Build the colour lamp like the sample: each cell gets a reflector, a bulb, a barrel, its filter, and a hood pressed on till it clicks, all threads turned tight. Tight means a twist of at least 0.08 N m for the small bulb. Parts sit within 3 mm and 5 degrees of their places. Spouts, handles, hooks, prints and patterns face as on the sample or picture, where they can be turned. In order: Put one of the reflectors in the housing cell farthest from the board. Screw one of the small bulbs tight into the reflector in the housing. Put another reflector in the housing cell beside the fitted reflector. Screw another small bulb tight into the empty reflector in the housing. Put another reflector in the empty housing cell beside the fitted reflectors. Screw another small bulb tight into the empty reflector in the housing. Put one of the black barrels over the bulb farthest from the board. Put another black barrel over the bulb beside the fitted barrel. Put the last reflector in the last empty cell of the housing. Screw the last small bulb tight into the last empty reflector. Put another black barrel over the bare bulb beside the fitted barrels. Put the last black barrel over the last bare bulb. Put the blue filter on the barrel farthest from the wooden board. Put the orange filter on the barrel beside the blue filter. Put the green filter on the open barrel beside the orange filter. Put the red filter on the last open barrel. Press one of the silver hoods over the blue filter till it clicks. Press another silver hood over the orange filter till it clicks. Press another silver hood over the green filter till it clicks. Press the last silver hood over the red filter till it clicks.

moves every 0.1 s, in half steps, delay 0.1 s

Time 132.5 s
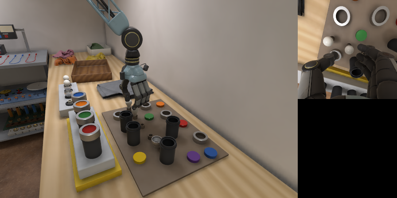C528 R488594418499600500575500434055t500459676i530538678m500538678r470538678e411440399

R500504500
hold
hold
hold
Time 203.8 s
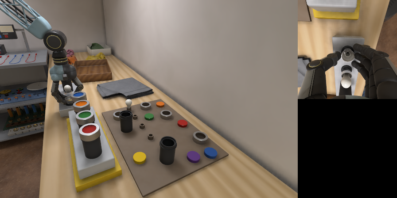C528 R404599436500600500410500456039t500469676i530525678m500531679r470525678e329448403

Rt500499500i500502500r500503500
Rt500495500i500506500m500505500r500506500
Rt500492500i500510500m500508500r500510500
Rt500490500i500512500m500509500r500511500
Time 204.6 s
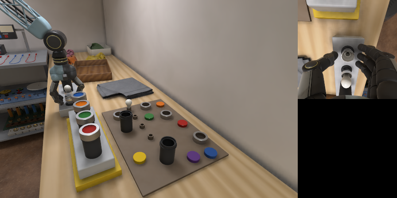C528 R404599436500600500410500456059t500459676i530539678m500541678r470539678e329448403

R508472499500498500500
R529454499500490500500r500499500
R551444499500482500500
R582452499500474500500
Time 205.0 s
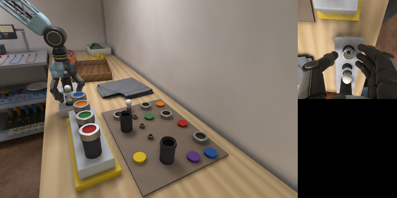C528 R406594436500600500411500454055t500460676i530538678m500538678r470538678e330444402

R602466500498466500500
R612480500498462500500
R614490499500462500500
R614498499500462500500
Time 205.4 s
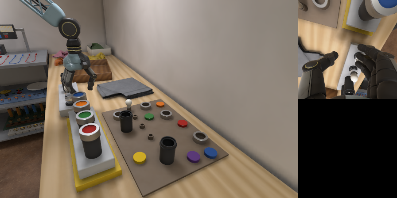C528 R425586436500600500424500435055t500460676i530538678m500538678r470538678e344441404

R616504499500462500500
R616508499500462500500
R614510499502462500500e594522521
R614512499502462498500e592526519
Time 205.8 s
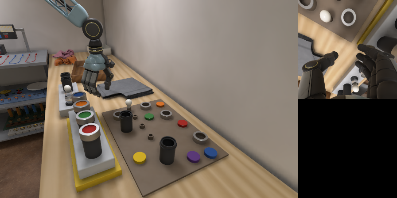C528 R449587436499600499445499417055t500460676i530538678m500538678r470538678e365443409

R610516500500462498500e595528515
R602524500500464498500e591530513
R590530498500470498500
R559532499502480498500
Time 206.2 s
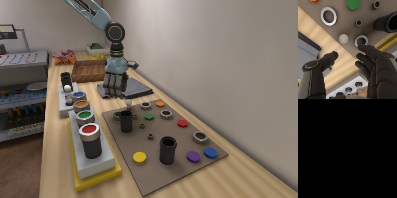C528 R471590435500600499469499405055t500460676i530538678m500538678r470538678e384449413

R531526500502490498500
R508514499
hold
hold
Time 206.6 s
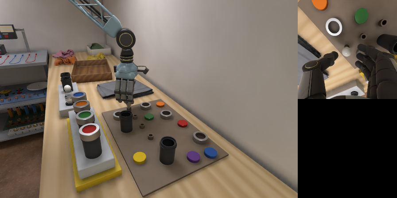C528 R480596435500600500479500402055t500460676i530538678m500538678r470538678e393454414

R500500500
hold
hold
hold
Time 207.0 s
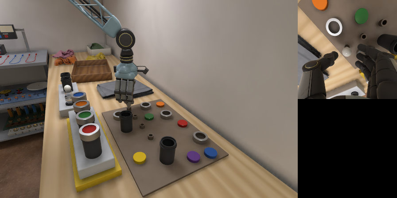C528 R480596435500600500479500402055t500460676i530538678m500538678r470538678e392453414

R500510502t500502500i500499500m500498500r500498500
R500522502t500505500i500495500m500495500r500495500
R500532502t500509500i500492500m500491500r500491500
R500532500t500511500i500489500m500489500r500489500
R500524500t500502500i500499500m500499500r500499500
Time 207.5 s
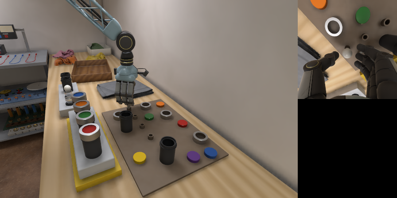C528 R480600436500600500479500402047t500464676i530534678m500534678r470534678e393456415

R500514500t500505499i500498500m500497500r500498500
Rt500502500i500498500m500497500r500498500
Rt500504500i500495500m500495500r500495500
Rt500501500i500499500m500499500r500499500
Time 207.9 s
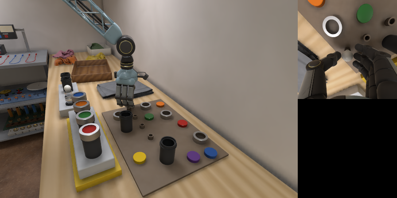C528 R480603436500600500479500402035t500470676i530529678m500528678r470529678e394458416

Rt500504499i500499499m500498499r500499499
Rt500506498i500498499m500497499r500498499
Rt500507498m500496499r500497499
hold
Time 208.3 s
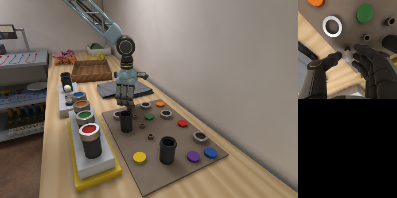C528 R480603436500600500479500402031t500472675i530526677m500527678r470526677e394458416

Rt500506499i500498500m500494499r500498500
Rm500493498r500498500
R500488500i500498500
R498472500500498500500m500492498r500498500
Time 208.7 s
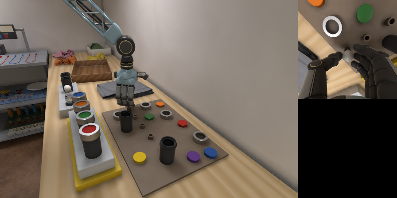C528 R480603436500600500479500402030t500474675i530524677m500528678r470523677e394458416

R492446499500494500500
R482426499500486502500m500494499
R464412499500472502500t500504499r500501500
R447412500498456500500t500502500i500501501
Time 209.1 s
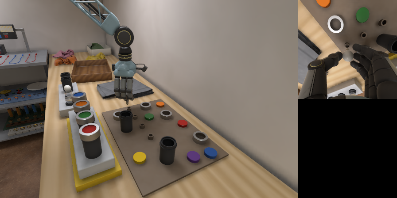C528 R477591435500600500486500401030t500474675i530523677m500528679r470522677e391451413

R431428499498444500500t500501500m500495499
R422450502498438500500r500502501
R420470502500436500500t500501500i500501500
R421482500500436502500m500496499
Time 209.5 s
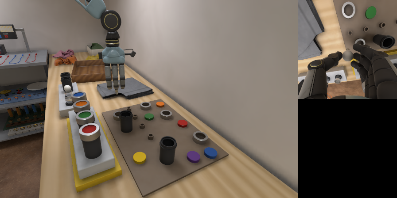C528 R463578436501600500525500403031t500473676i530524678m500528679r470523678e381436404

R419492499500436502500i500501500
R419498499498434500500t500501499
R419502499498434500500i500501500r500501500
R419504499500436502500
